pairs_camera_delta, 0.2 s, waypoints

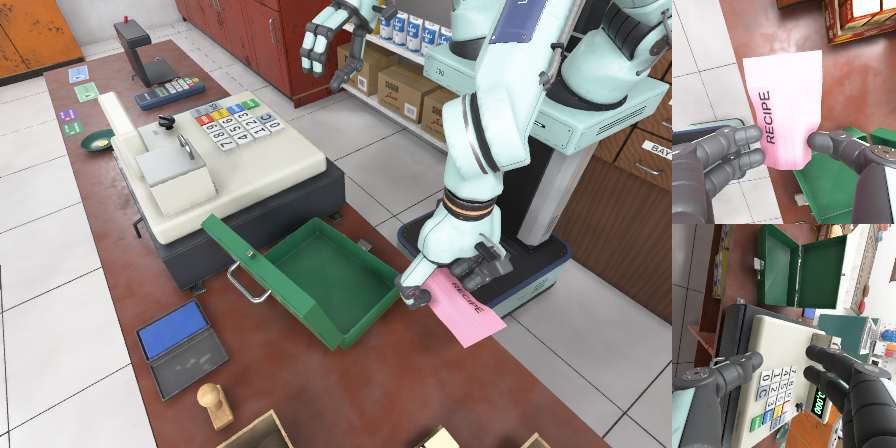R -19 -302 755, -45 87 17, -53 -11 -84, 54, tips 0 -39 177, 15 37 178, -15 37 178. L 168 100 585, 5 70 72, -90 34 -27, 50, tips 0 39 163, 15 -34 161, -15 -34 160. Camera 625, -5 -69 -72

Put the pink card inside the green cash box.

R: position x=+0 y=+0 z=+0 rotation rx=-0.2 ry=-0.7 rz=-0.2 grip=+1 thumb thumb_x=+0 thumb_y=+0 thumb_z=+0 index index_x=+0 index_y=+0 index_z=+1 middle middle_x=+0 middle_y=+0 middle_z=+0 | L: position x=-51 y=-27 z=+26 rotation rx=+1.2 ry=+16.2 rz=+16.5 grip=-2 thumb thumb_x=+0 thumb_y=-1 thumb_z=+0 index index_x=+0 index_y=+1 index_z=+0 middle middle_x=+0 middle_y=+1 middle_z=+0
